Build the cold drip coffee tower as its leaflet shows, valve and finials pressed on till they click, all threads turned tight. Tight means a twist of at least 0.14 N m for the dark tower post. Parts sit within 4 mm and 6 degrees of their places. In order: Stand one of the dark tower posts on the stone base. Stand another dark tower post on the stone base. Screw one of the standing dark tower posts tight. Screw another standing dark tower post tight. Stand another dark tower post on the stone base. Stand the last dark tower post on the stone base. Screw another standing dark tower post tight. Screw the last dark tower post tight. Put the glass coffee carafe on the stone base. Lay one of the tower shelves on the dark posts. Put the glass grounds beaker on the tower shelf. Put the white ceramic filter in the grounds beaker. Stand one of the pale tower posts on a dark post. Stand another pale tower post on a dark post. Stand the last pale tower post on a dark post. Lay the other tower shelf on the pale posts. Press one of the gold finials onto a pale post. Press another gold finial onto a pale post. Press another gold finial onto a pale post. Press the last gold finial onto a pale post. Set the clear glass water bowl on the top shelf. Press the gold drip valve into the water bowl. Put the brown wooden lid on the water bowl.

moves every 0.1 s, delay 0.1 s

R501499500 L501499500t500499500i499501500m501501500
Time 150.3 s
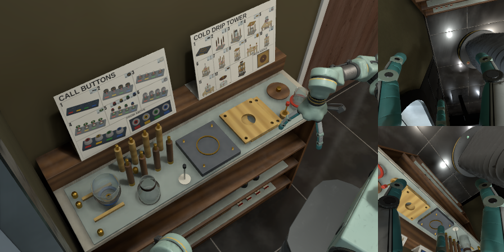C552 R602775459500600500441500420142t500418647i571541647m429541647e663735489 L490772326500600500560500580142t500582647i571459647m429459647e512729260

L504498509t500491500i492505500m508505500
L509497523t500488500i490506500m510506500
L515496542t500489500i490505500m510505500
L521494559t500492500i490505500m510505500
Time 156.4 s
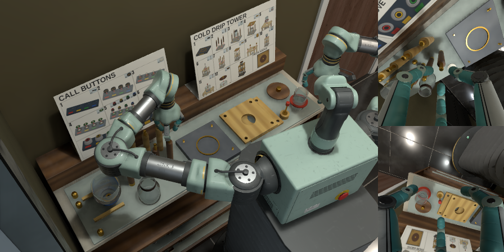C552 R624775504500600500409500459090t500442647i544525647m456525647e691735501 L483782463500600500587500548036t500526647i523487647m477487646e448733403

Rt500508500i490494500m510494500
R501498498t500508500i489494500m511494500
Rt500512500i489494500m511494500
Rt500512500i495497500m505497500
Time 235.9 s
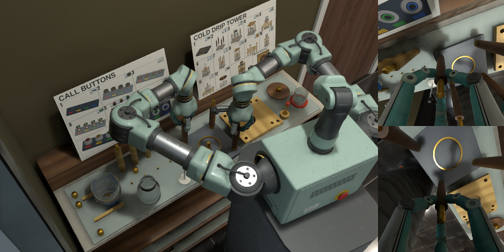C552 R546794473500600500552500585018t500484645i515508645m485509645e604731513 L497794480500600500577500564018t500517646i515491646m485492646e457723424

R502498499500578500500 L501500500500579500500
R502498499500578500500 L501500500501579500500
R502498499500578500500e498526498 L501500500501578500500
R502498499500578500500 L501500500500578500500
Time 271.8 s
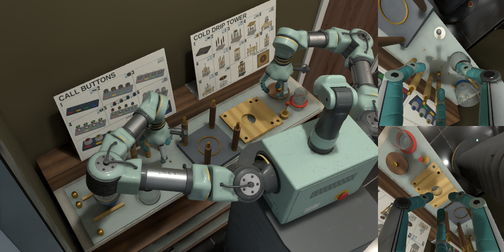C552 R583774505500600500443500418035t500474647i522513647m478513646e649732518 L474787442500600501537500407070t500543646i537478646m463479646e448717379

L473529451499487500500
L481529465499491500500
L490520481
hold
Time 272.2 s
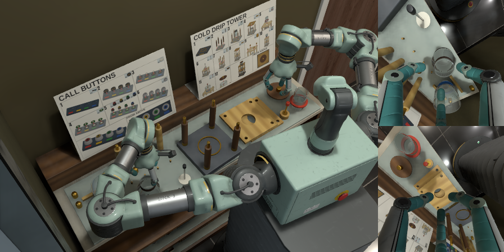C552 R585774507500600500443500418035t500474647i522513647m478513646e653732517 L465796427501600501550500413070t500543646i537478646m463479646e449733359

hold
L501500499
hold
hold
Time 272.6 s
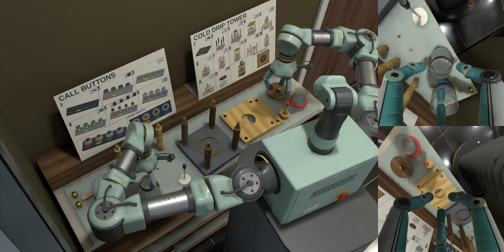C552 R586775508500600500443500418035t500474647i522513647m478513646e653732517 L464798426500600500551500414070t500543646i537478646m463479646e450735357

hold
L501509500500499501500
R502499500 L502520500
L502529499
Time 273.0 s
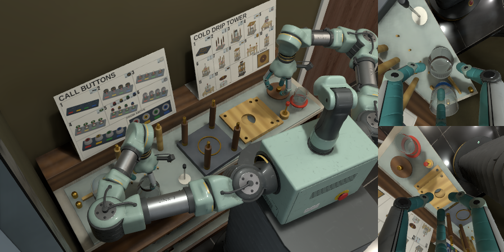C552 R586774507500600500443500418035t500474647i522513647m478513646e653732517 L464800426500600500551500414070t500543646i537478646m463479646e450735357

L502530499
L501521499
L501511499
hold
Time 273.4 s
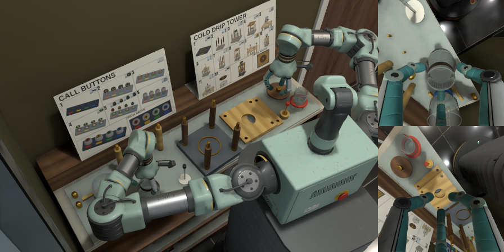C552 R586775508500600500443500418035t500474647i522513647m478513646e653732517 L464809426500600500552500414070t500543646i537478646m463479646e450736358

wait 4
L501498500
hold
hold
L501498500t500492500i493504500m507504500
Lt500488500i490506500m510506500
